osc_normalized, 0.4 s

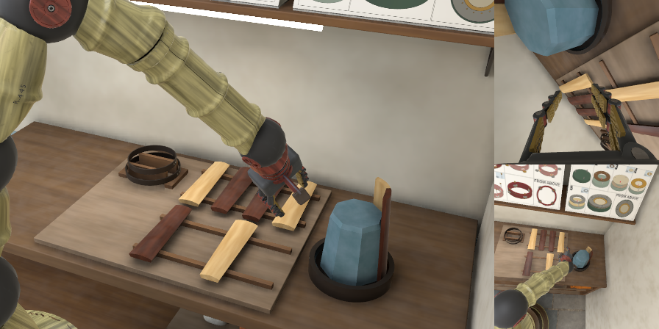R 650 -82 163, 59 24 -77, -81 24 -54, 66. Base. Camera -134 -713 839, 62 59 -52, 70 -72 1

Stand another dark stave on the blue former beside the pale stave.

[0.143, 0.327, -0.179, 0.244, 0.244, -0.400, 0.00, 0.000, 0.000, 0.000]
